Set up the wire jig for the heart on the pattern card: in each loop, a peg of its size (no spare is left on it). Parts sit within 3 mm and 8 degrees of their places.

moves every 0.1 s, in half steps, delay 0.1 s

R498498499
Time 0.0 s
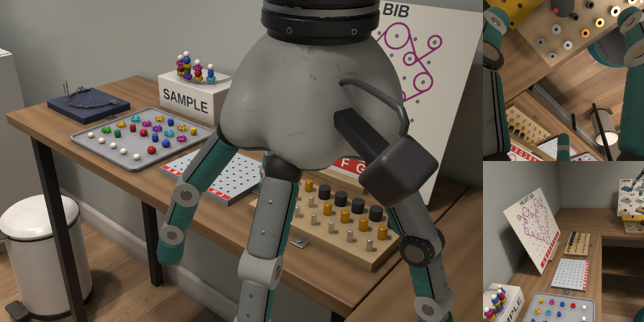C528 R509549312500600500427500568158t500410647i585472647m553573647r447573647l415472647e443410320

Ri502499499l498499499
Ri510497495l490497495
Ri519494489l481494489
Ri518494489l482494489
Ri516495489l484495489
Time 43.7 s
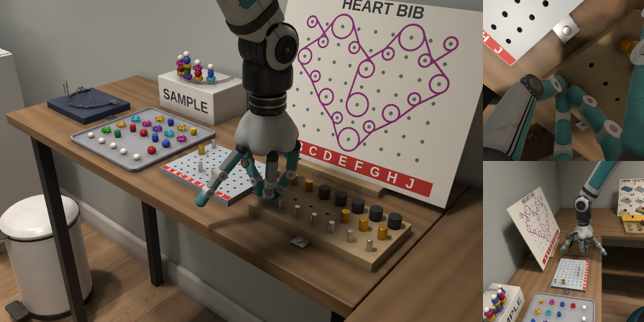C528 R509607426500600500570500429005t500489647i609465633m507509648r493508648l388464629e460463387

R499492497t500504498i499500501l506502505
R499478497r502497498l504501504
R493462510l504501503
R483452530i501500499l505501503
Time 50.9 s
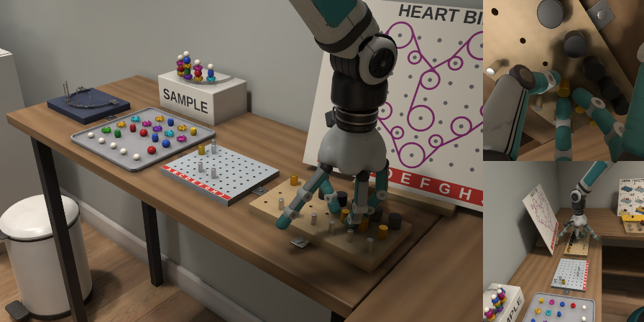C528 R540607411500600500570500429022t500481647i613463629m511515647r488516647l387464629e474475377

hold
hold
Rt500505500m498497500r503497500
Rt500506500m497496500r504495500
Rt500506500m497496500
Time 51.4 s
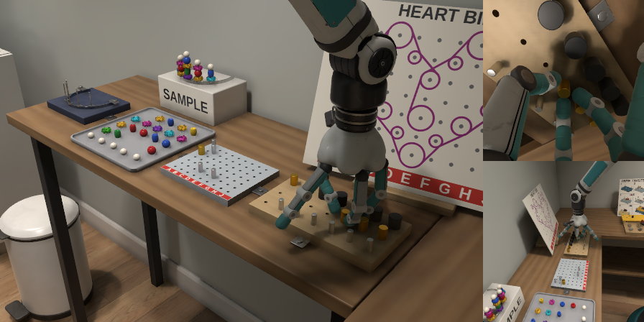C528 R540607411500600500570500429019t500483647i613463629m511514647r490514647l387464629e474475377

Rt500506499m496496499r504495499
Rm496496499r504495499
Rt500503498m498498498r502497498
Rt500504497i497501502m498497498r502497497l504501504
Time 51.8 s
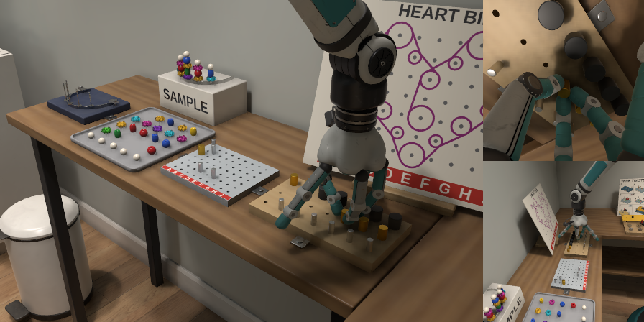C528 R540607411500600500570500429011t500487648i613463629m508511647r492511648l387464629e474475377

Rt500505497i496501504l506502505
R498490499i495501504
R498476499t500504498i494502505l504501503
R488462508l505501504
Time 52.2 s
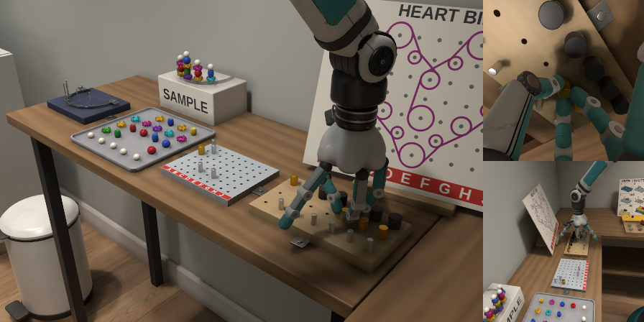C528 R540606411500600500570500429011t500488647i608465633m508511647r492511647l393465634e474474377

R468454523i496502503
R447458540i496501502l504501503
R429474552i497501502l501501501
R420488559
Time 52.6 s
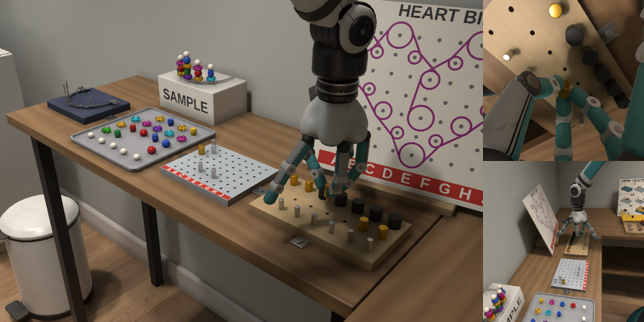C528 R532597418500600500570500429011t500488647i602467637m508511647r492511647l398466638e468467378

R418496562
R419498560
R419498560
R419502560
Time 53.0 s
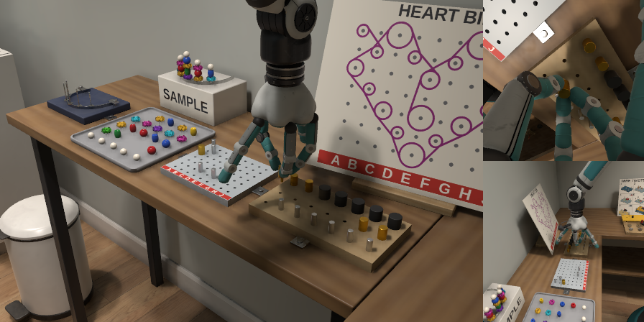C528 R514597432500600500570500429011t500488647i602467638m508511647r492511647l397467638e460461386

R419510560
R424518558
R432526551
R452528536
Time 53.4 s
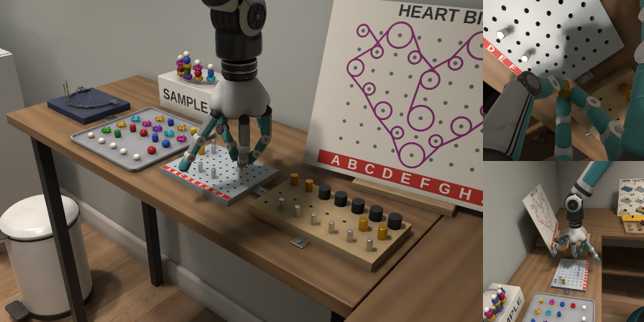C528 R497600446500600500570499429011t500488647i602467638m508511647r492511647l397467638e452461394

R476522516
R493512501
R499504497
hold
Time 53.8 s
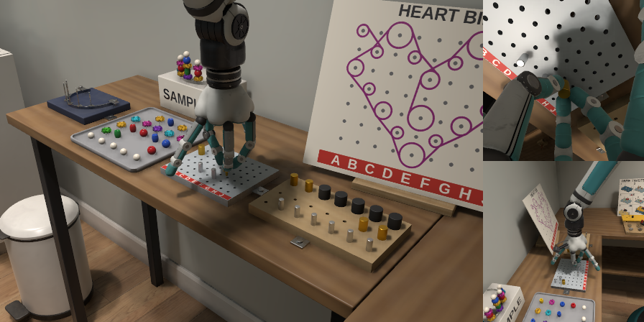C528 R492604449500600500570500429011t500488647i602467638m508511647r492511647l397467638e450464398

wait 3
R502498496
hold
R502498496
hold
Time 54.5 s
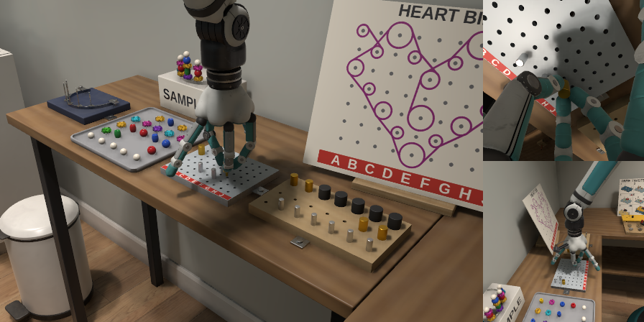C528 R492605449500600500570500429011t500488647i602467638m508511647r492511647l397467638e450464398

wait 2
R501498498m498496498r502498499
hold
R501502498
R500504500
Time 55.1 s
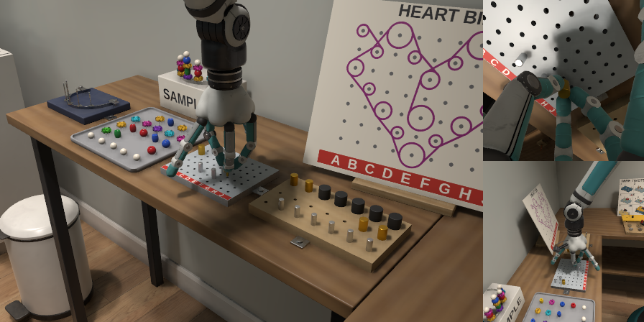C528 R492605449500600500570500429011t500488647i602467638m509511647r492511647l397467638e450464398

R500506500
R501506498
hold
R499500497
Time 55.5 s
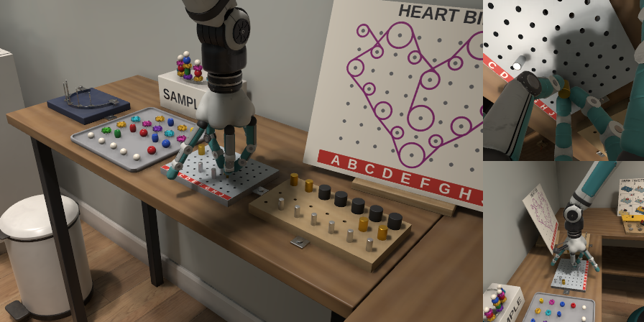C528 R492606449500600500570500429011t500488647i602467638m509511647r492511647l397467638e450465399

hold
hold
R501498498
R501500498
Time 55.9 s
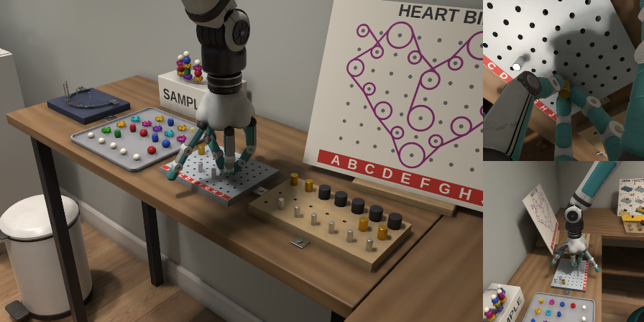C528 R492607449500600500570500429011t500488647i602467638m509511647r492511647l397467638e450466399

R501504498
R501506498t500502499m499498499r501499499
R500506496t500499500m500499500r501500500
Rm500501500r500501500
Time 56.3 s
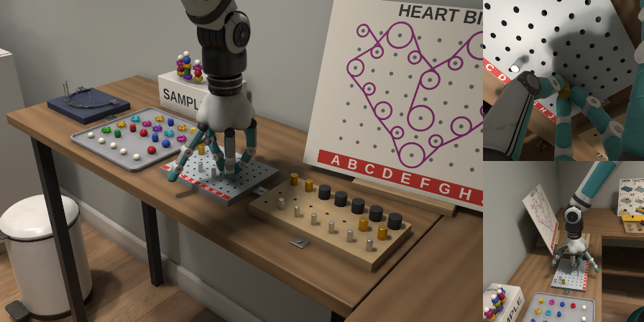C528 R492608450500600500570500429011t500487647i602467638m509511647r492511647l397467638e451466399

Rm501501500r499501500
Rt500499500
Rm501502500r499501500
R501492498t500496500m502503500r498503500
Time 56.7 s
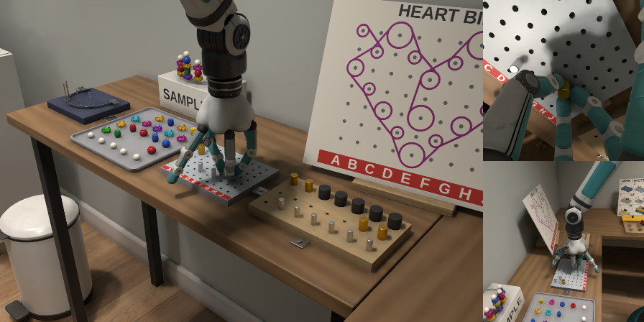C528 R492608449500600500570500429014t500486647i602467638m509512647r491513647l397467638e451467399

R501480498i503499498l497499498
R512468488i507498495m501501500r499502500l494498495
R532464472i508497494r499500500l493498494
R554472456t500499500i507498494m500501500r499501500l496499496
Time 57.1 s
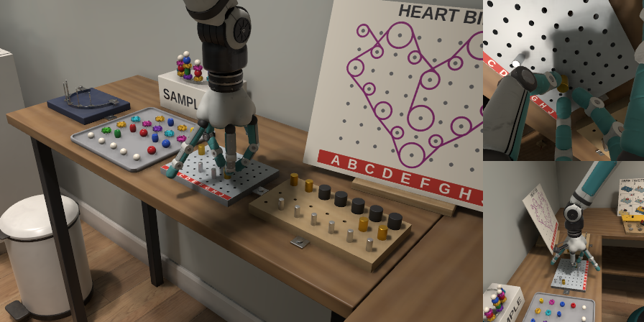C528 R493605449500600500570500429020t500482647i605466636m511515647r490515647l394466635e450464398

R570486439
R580494432i502499498l498499498
R583498431i504499496l497499497
R584498432i504499496
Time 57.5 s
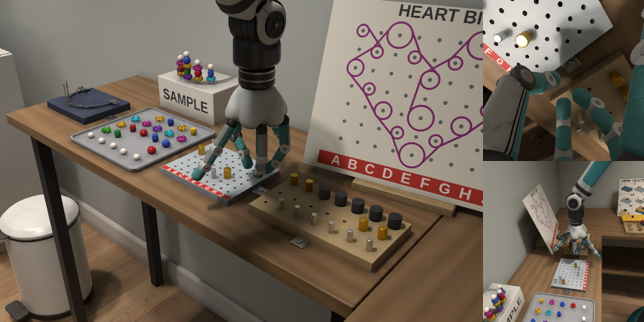C528 R508601437500600500570500429022t500481647i609465633m511515647r489516647l394466635e457463390

R583500431i503499497
R583500431l496498496
R582498433i502499498
R580498432i503499497
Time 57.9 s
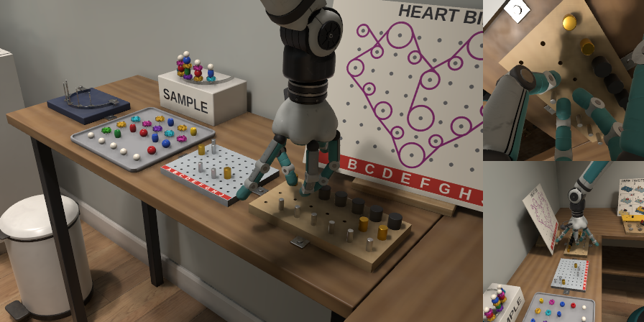C528 R524601424500600500570500429022t500481647i610464632m511515647r489516647l395466636e466466382

R582498433
R568500445
R545504463
R522512479
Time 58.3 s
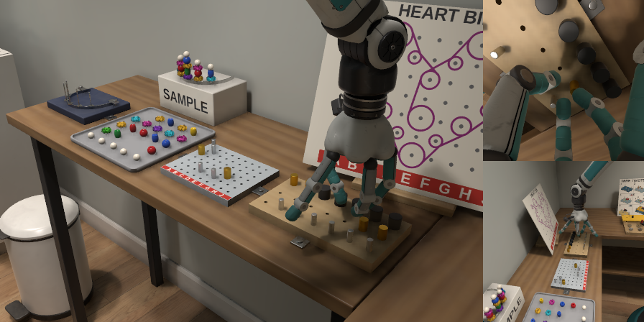C528 R544601408500600500570501429022t500481647i611464631m511515647r489516647l395466636e474472374

R506518492
R499522497
R498518499
R498512499
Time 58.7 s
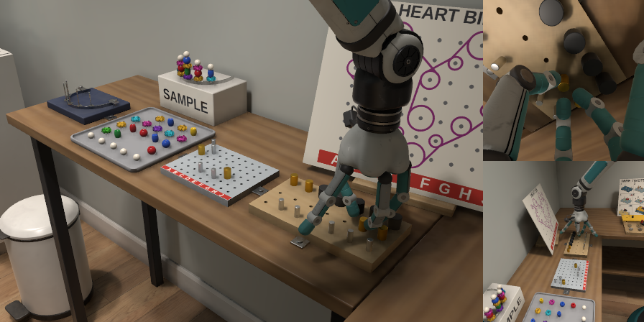C528 R547605405500600500570500429022t500481647i611464631m511515647r489516647l395466636e476476373

hold
hold
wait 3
R497498501
hold
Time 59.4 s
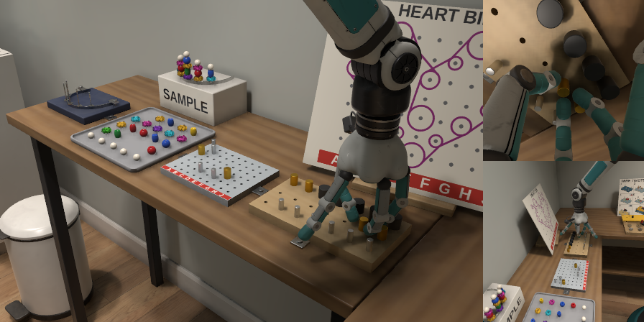C528 R547607405500600500570500429022t500481647i611464631m511515647r489516647l395466636e477477374

hold
hold
Rt500505500i502499498m498497500r502496500l493498493
Rt500506500m497495500r503495500
Rt500506499r504495499
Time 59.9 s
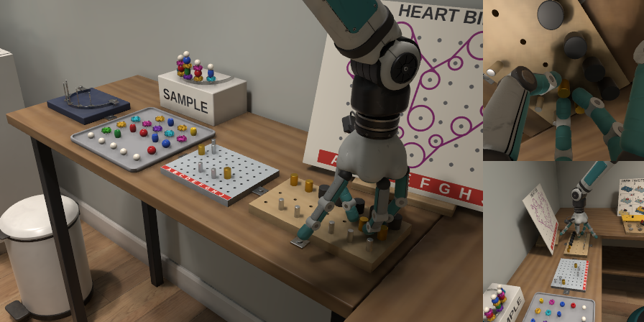C528 R547607406500600500570500429018t500484647i611464631m510514647r489514647l393465635e477477374

Rt500506499m496495499r504495499
Rt500501499m499498499r504495499
Rt500503498m498497498r502498498l496499496
Rt500504497i498501502m497497497r502498497l498499498
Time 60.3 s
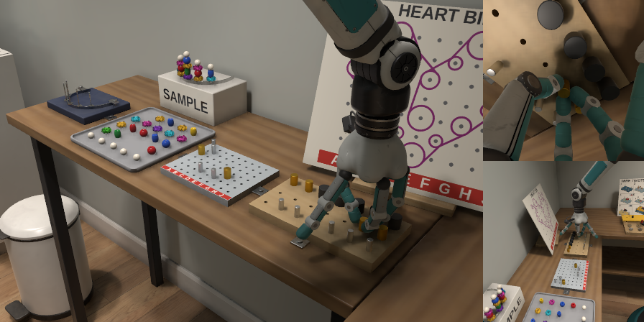C528 R547607406500600500570500429011t500486647i612463630m509511647r492510648l392465634e477477374

Ri497501503m497498498r501499498l499500499
R498490499i496501503r501498499l501500500
R498476499i497501503m498497499
R485462509500496500500
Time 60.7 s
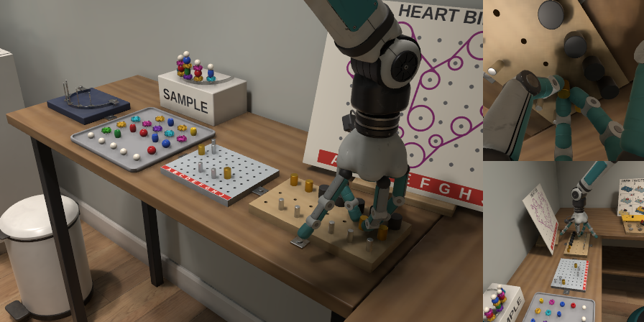C528 R547607406500600500570500429011t500487646i609464633m508511647r492511647l394466636e476477374

R465454524500492500500i497501503r502497498l497499498
R446458544500486500500i498501502
R429474558500480500500
R419488565500476500500
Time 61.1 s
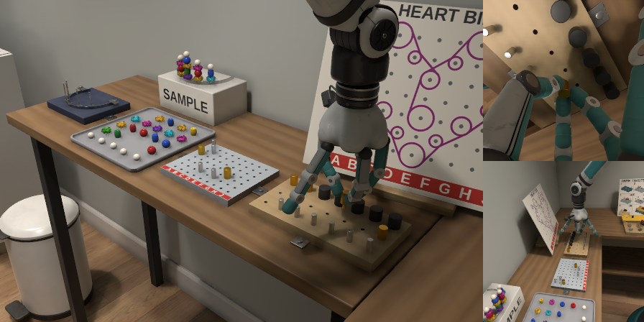C528 R538597413500600500576500435011t500487646i606466636m508511647r492511647l395466636e471468376

R416494566500476500500
R416498566500476500500
R416498566500476500500
R417498564502476501500
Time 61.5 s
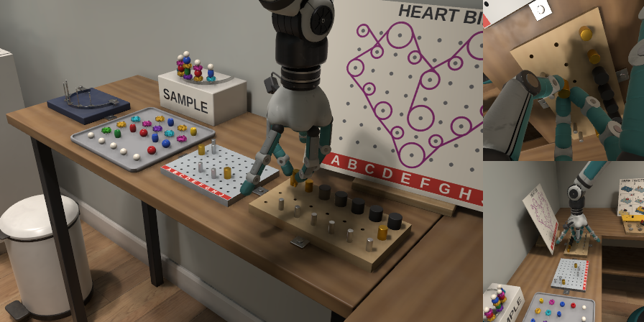C528 R519597428501600500587499450011t500487646i606466636m508511647r492511646l395466636e462463383

R417498564501476503500
R417498564499476502500
R416498566500476500500t500503499i501500499m498496498
R416502566502478501500
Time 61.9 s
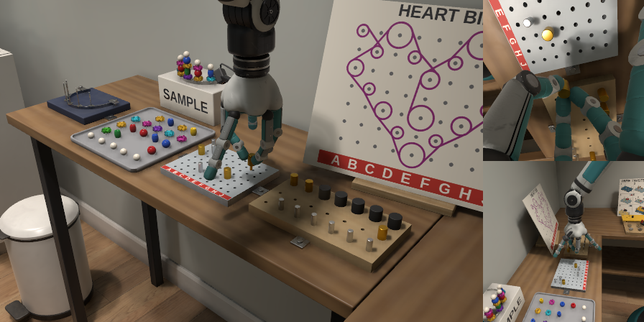C528 R501597443500600499594499467011t500487646i606466636m508511647r492511646l395466636e453460391

R417508564502478501500
R423518560502478501500
R433526553500480500500
R451528537500484500500
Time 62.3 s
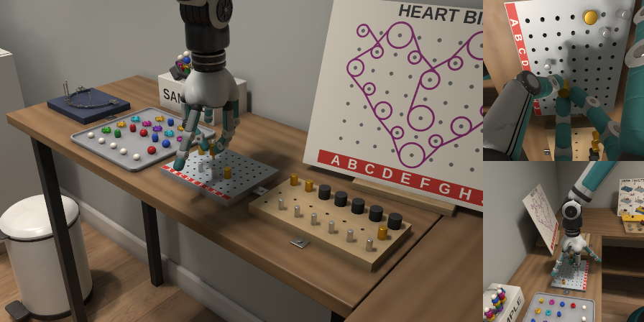C528 R483600458501600500599499484011t500487647i604467637m508511647r492511646l395466636e445461400

R477522518
R495514502t500504498m498497498r501498499
hold
hold
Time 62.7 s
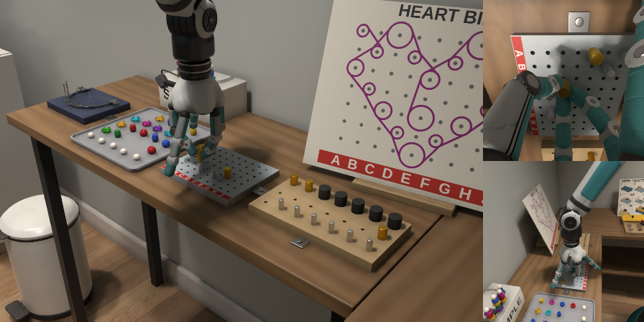C528 R479605461501600500599499489011t500487647i604467637m508511647r492511646l395466636e442465404

hold
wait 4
R502498496
hold
hold
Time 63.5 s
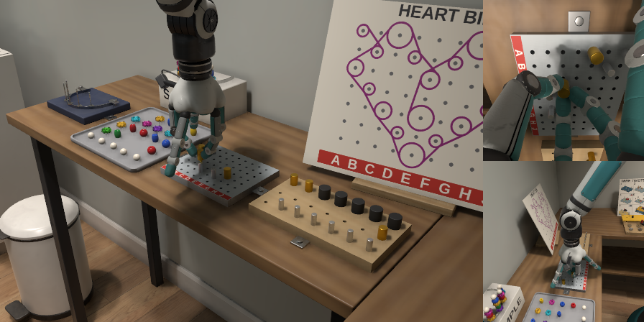C528 R479605461501600500599499489011t500487647i604467637m508511647r492511646l395466636e442465404

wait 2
R499498497
R499500497
R499504497
R501506498
R501506498
R499504497
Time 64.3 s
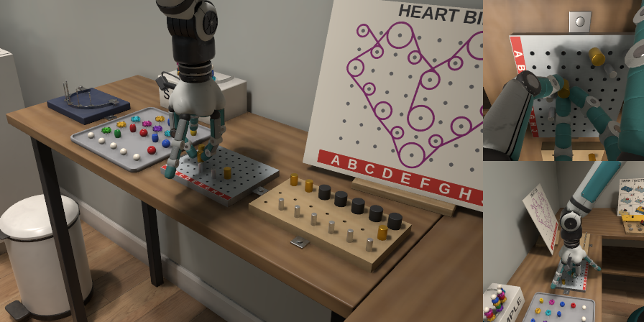C528 R479606461501600500599499489011t500487647i604467637m508511647r492511646l395466636e443466405

Rm499496498r500498500
hold
R501498498
hold
